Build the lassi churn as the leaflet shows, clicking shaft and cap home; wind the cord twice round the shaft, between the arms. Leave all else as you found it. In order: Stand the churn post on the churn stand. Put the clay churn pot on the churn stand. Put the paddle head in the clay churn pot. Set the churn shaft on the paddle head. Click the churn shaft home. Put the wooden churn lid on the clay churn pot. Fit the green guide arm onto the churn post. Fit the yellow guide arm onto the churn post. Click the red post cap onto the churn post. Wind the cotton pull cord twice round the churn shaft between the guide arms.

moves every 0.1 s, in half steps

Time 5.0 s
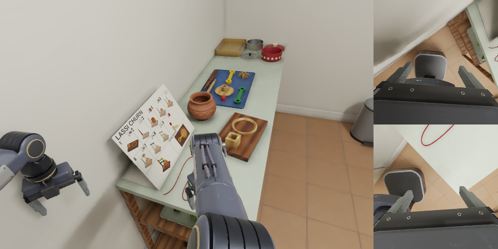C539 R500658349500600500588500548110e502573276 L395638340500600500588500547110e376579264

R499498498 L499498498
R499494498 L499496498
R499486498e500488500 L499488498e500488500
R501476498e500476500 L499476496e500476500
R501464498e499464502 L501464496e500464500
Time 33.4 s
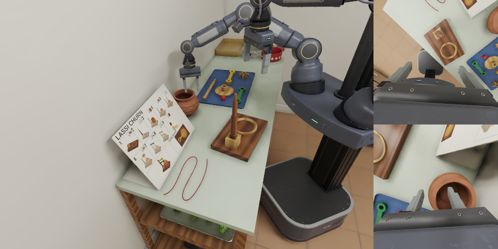C539 R491655514502596471400502498055e561568535 L552591441500600500470500595110e624531408

R454494525510534503500
R456494525510532503500
R466494520510526503500
R475494514508520502500
R490496508
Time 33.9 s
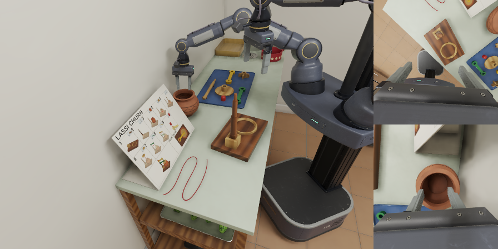C539 R479653520493598480404499527055e558572531 L552591441500600500470500595110e624531408

R498498501
hold
hold
R502520499
R502542499498502499500
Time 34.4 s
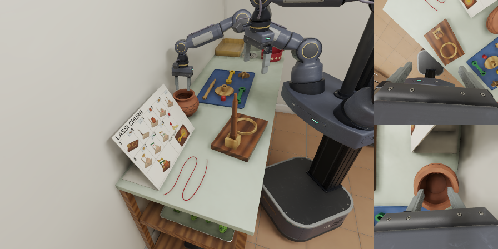C539 R478656520493598481404499528055e557573531 L552591441500600500470500595110e624531408

R503554497
R502552499
R502552499
R504550499
R502548499
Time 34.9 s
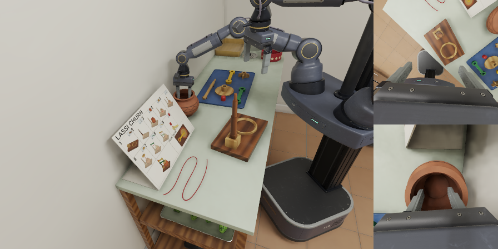C539 R478671520493598480404500529055e555581531 L552591441500600500470500595110e624531408

R502538499
R502522499
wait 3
R502498499
R502498499500500500521
hold
R502494499
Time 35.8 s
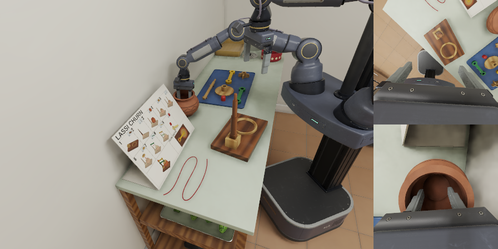C539 R478675520493598480404500529055e553585531 L552591441500600500470500595110e624531408

hold
R502494499
hold
R502494499
R502492499
R502488499
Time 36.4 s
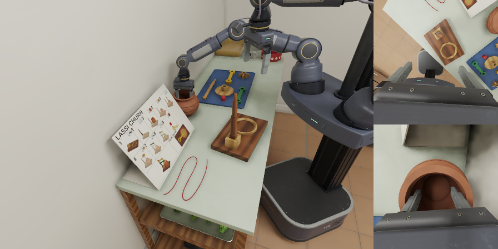C539 R478675520494598480404500529069e554584531 L552591441500600500470500595110e624531408

R505474497
R510458494502498501500
R529454479501492502500
R552458460499486502500
R574466443500482500500
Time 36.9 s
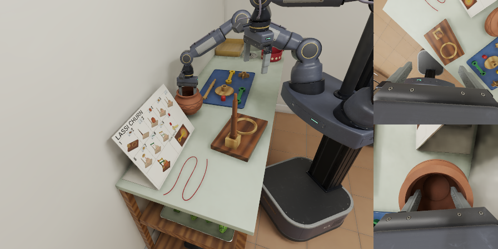C539 R486667514494598480402499522069e557574532 L552591441500600500470500595110e624531408

R583474438500480500500
R591478434500478500500
R591478434501478498500
R590478436501478498500
R590480436500480500500
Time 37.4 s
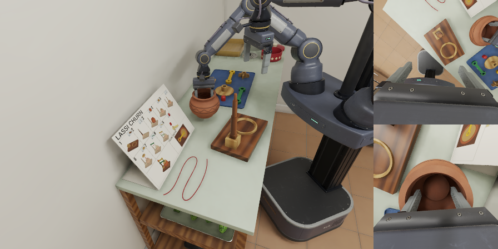C539 R509663497498598479400499502069e567557530 L552591441500600500470500595110e624531408

R590482438500482500500
R591482440501484498500
R594482439499484498500
R595484441498484499500
R597486442500486500500
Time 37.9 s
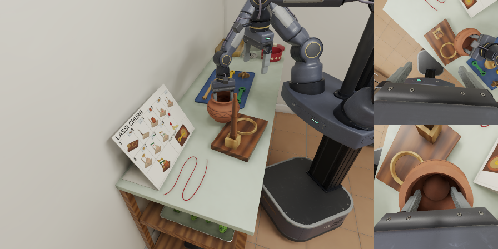C539 R530661483501598479401499489069e575547526 L552591441500600500470500595110e624531408

R598486444501488498500
R591486448501490498500
R585488453500492500500
R573490462500492500500
R551490474
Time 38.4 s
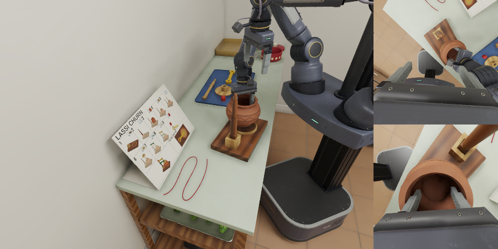C539 R555659469503598479402499480069e581540520 L552591441500600500470500595110e623531408

R527492487
R510494494500498500500
hold
hold
hold
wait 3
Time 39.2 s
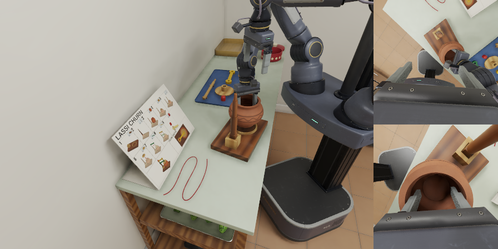C539 R556659468504598479402499479069e582539519 L552591441500600500470500595110e623531408

R502506501
R502518501
R502522501501500498500
R502520499
R502520499
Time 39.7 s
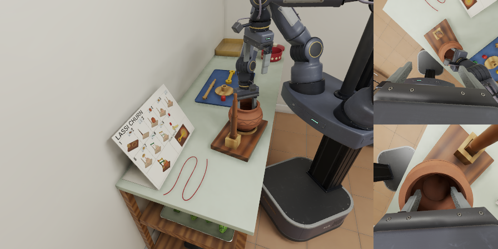C539 R556665468504598479402500479069e578542517 L552591441500600500470500595110e623531408

R502516499
R502508501
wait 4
R502496501500500500486
hold
R502494501
R502492501
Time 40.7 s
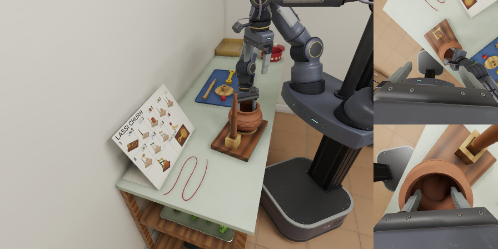C539 R556667468504598479402500479069e576543516 L552591441500600500470500595110e623531408

hold
R502492499
R502478499
R502458499
R503432503
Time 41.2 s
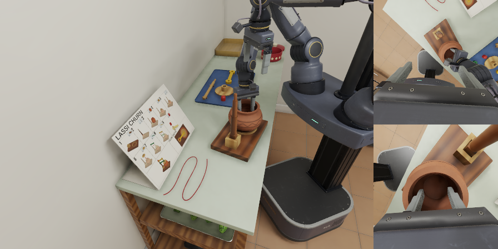C539 R556663468504598479402500479055e580541518 L552591441500600500470500595110e623531408

R505420512502504501500
R510438546502512499500
R519466582502520499500
R523488604505526497500
R523498606505526497500
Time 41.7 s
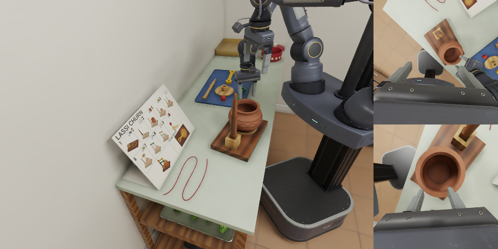C539 R559649483502598481400501492055e596533529 L552591441500600500470500595110e623531408

R522504608505526497500
R522506608505526497500
R523508606505526497500
R523510604504526499500
R523514606506526500500
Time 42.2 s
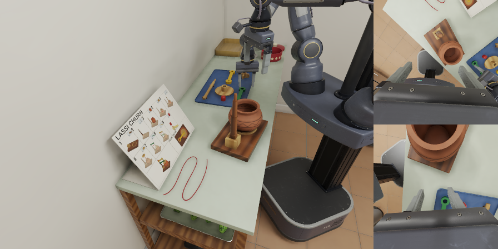C539 R564651509501599484401503513055e609530536 L552591441500600500470500595110e623531408

R524518608507526498500
R523520604505524497500
R522522601504526499500
R523522604504526499500
R523522606507526498500
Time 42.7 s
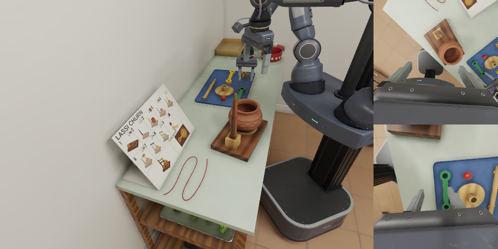C539 R569656537498599487407503537055e610531539 L552591441500600500470500595110e623531408

R523522606507526498500
R523522604505526497500
R525522606505526497500
R525522606505524497500
R523520604504524499500
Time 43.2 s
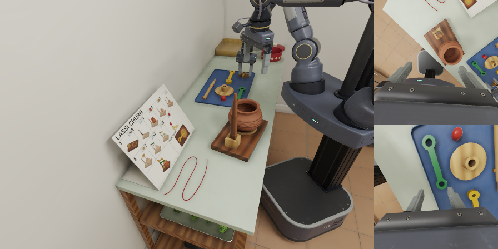C539 R576663568499600492420504559055e605536546 L552591441500600500470500595110e623531408

R525520604506526500500
R524522602507526498500
R523522606505526497500
R523522604504526499500
R523522604506526500500
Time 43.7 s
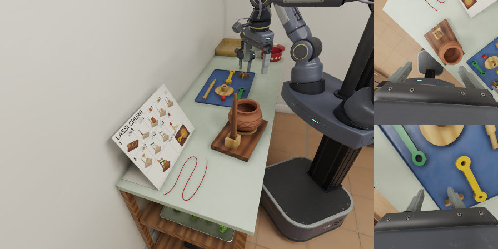C539 R581669596499600496436502577055e600546558 L552591441500600500470500595110e623531408

R522520599504524499500
R522518593504522499500
R520514578504520499500
R514510554504514499500
R507504527
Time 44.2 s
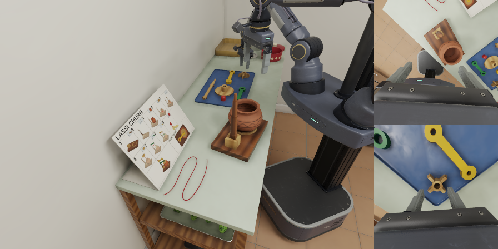C539 R586674618500600500452500588055e599557568 L552591441500600500470500595110e623531408

R502500509502502501500
R502498499
hold
R502500499
R503512497
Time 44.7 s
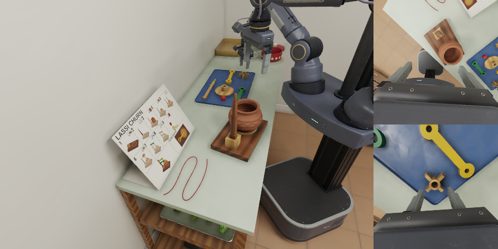C539 R586675620500600500452499588055e599558568 L552591441500600500470500595110e623531408

R504526495
R505536495
R505538497
R503536497
R501530498500500500500
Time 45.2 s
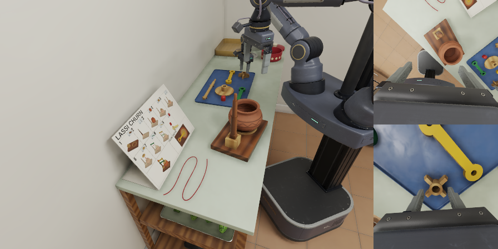C539 R587684619500600500452500588055e597563572 L552591441500600500470500595110e623531408

R500516500
hold
R502498499
hold
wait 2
R502498499500500500460
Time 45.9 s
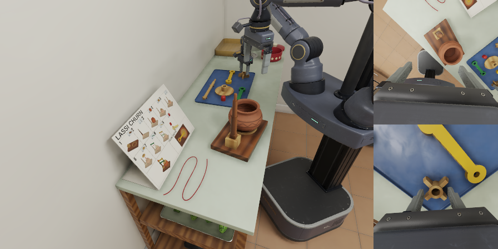C539 R587686619500600500453500588055e597565573 L552591441500600500470500595110e623531408

R502498499500500500460
R502498499500500500460
R502498499500500500460
R502498499500500500467
hold
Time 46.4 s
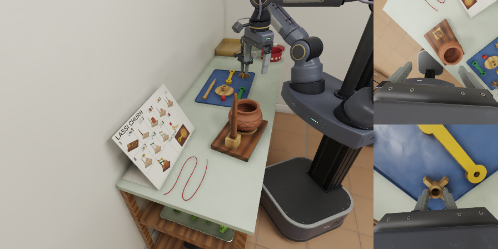C539 R587686619500600500453500588032e597565573 L552591441500600500470500595110e623531408

R501486498 L506500487499500502500
R501464496 L511504468499500504500
R498450479500504500500e495460472 L520506441498500506500
R493448450500512500500 L527508418497500510500
R486452424500518500500 L528510404497500512500
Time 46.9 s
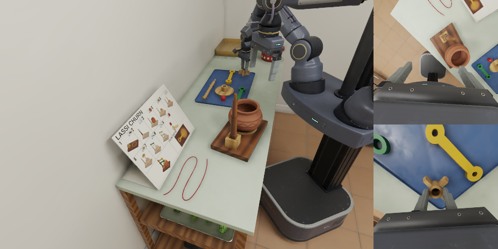C539 R585678614500600500456500590032e596557567 L555592430496600498470500595110e631528401

R484458406500522500500 L532512399497500512500
R480460399500524500500 L532512399497500512500
R479460395500526500500 L532512397497500512500
R481460395500524500500 L532512397497500512500
R481462395498524499500 L532512399495500511500
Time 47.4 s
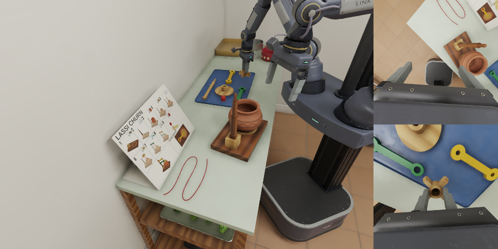C539 R580666585500600501478499598032e597542550 L564596401484599495470500595110e648526390

R480460393498526499500 L533512395495500511500
R479460395498526499500 L533514395497500512500
R480460397500524500500 L532512397497500512500
R480460397500524500500 L531512401495500511500
R480460393500526500500 L532512399495500511500
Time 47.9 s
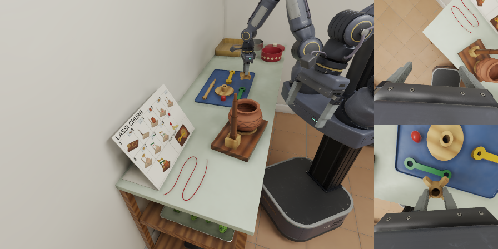C539 R574657560500600501499499600032e605531535 L571600376475596492470500595110e662526384

R479462395498526499500 L530510405497500512500
R479462397498526501500 L527508418497498510500
R480462397499524502500 L521506437496498507500
R480464397500524500500 L514504462496500505500
R479466395498526499500
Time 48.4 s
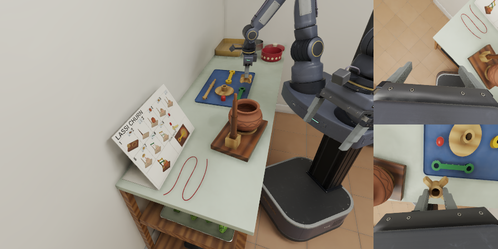C539 R568646530500600501523499597032e617527533 L577602356467594490470500595110e669526384

R478470390498528499500 L503500497
R478476390498528499500
R479480388500528500500
R479482388499528502500
R479486388498528501500
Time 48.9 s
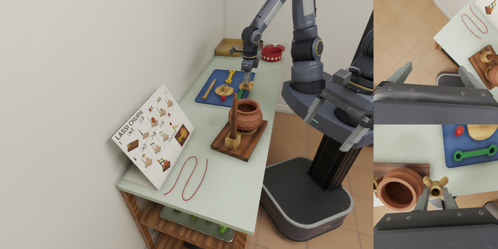C539 R562641501500600501546499589032e612526526 L577602356467594489470500595110e669526384

R476492390498528501500
R478496390498526499500e460502425
R479500395498526499500
R484502408498522501500
R487502428498516501500
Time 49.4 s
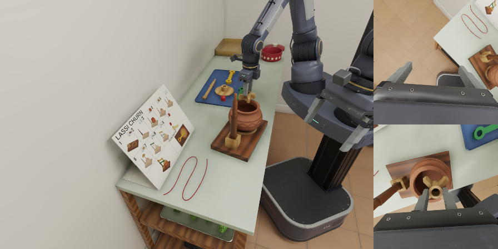C539 R557641474500600500565500576032e602527508 L577602356467594489470500595110e669527384

R493502459500510500500
R496500484500506500500
R501500498 L501498502
hold
hold
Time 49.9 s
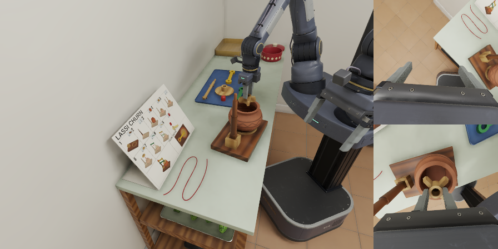C539 R556641470500600500568500574032e601527503 L577602356467594489470500595110e669527384

hold
hold
R499498504 L503498503
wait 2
L501498502
hold
R501502502
R503518503
